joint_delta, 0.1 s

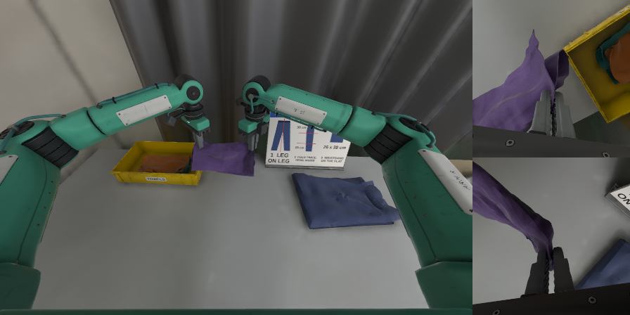R joints 91 23 -81 88 -90 100 22, 621 -66 251, 0 0 -100, 69 -72 0, 7. L joints 92 32 -82 90 91 -99 12, 633 139 253, 0 1 -100, 73 69 0, 4. Torso joints 632. Base. Head 0 42. Camera 140 -4 630, 74 0 -67, 0 -100 0

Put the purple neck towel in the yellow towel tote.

R501500499500500501502501 L500500500501500500500498 B505544500
